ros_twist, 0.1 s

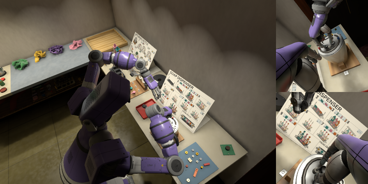R 475 -29 194, 0 0 -100, 98 18 0, 12, tips 15 28 124, 15 66 125, 7 43 72, -10 41 65. L 486 149 264, 0 0 -100, -17 98 0, 96, tips 15 12 123, 21 -106 124, 4 -106 125, -13 -107 122. Base. Camera 111 -538 1151, 25 63 -74, 87 -48 -11

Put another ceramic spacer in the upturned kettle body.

right_twist: {linear: {x: 0.034, y: -0.175, z: 0.069}, angular: {x: 0.01, y: 0.01, z: 0.48}}
right_gripper: {position: 0.012}
right_thumb: {thumb_x: 0.000, thumb_y: 0.000, thumb_z: 0.000}
right_index: {index_x: 0.000, index_y: 0.000, index_z: 0.000}
right_middle: {middle_x: -0.001, middle_y: -0.001, middle_z: 0.011}
right_ring: {ring_x: 0.000, ring_y: 0.000, ring_z: 0.000}
left_twist: {linear: {x: 0.000, y: 0.000, z: 0.000}, angular: {x: 0.00, y: 0.00, z: 0.00}}
left_gripper: {position: 0.096}
left_thumb: {thumb_x: 0.000, thumb_y: 0.000, thumb_z: 0.000}
left_index: {index_x: 0.000, index_y: 0.000, index_z: 0.000}
left_middle: {middle_x: 0.000, middle_y: 0.000, middle_z: 0.000}
left_ring: {ring_x: 0.000, ring_y: 0.000, ring_z: 0.000}
cmd_vel: {linear: {x: 0.000, y: 0.000}, angular: {z: 0.00}}
